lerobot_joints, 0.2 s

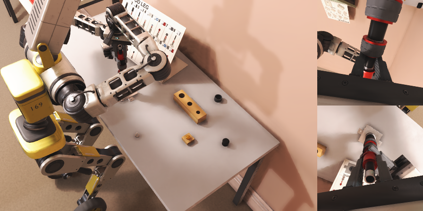R joints 109 17 -83 106 -69 97 -133, 334 -2 251, 0 0 -100, -71 70 0, 27. L joints 66 53 -83 117 -13 37 -98, 333 -6 215, -19 -98 0, 98 -19 1, 20. Torso joints 270. Base. Camera -117 -929 1186, 35 51 -78, 82 -57 0
{"right_j1.pos": 108.7, "right_j2.pos": 16.6, "right_j3.pos": -82.7, "right_j4.pos": 106.0, "right_j5.pos": -69.0, "right_j6.pos": 96.6, "right_j7.pos": -133.4, "right_grip.pos": 25, "left_j1.pos": 65.7, "left_j2.pos": 52.8, "left_j3.pos": -83.1, "left_j4.pos": 116.9, "left_j5.pos": -12.6, "left_j6.pos": 37.1, "left_j7.pos": -98.1, "left_grip.pos": 18, "t1.pos": 269.8, "forward.pos": 0.0, "left.pos": 0.0, "turn_left.pos": 0.0}

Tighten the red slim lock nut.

{"right_j1.pos": 111.9, "right_j2.pos": 16.9, "right_j3.pos": -86.3, "right_j4.pos": 106.1, "right_j5.pos": -66.9, "right_j6.pos": 93.4, "right_j7.pos": -107.6, "right_grip.pos": 0, "left_j1.pos": 65.6, "left_j2.pos": 52.8, "left_j3.pos": -83.2, "left_j4.pos": 116.9, "left_j5.pos": -12.7, "left_j6.pos": 37.0, "left_j7.pos": -98.1, "left_grip.pos": 0, "t1.pos": 270.8, "forward.pos": 0.0, "left.pos": 0.0, "turn_left.pos": 0.0}
